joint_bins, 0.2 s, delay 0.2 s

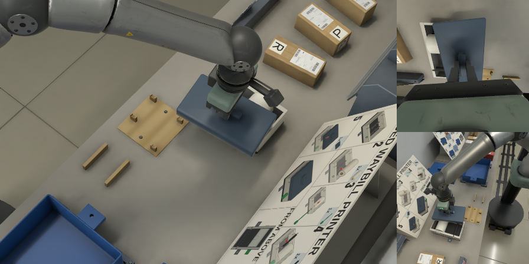R joints 41 50 -7 68 10 62 33, 517 -448 117, 5 4 -100, -99 -12 -6, 15. Torso joints 471. Base. Camera -92 -783 1245, 41 27 -87, 62 -78 5

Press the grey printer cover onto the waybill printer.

127 128 128 128 129 128 132 0 128 128 128 128
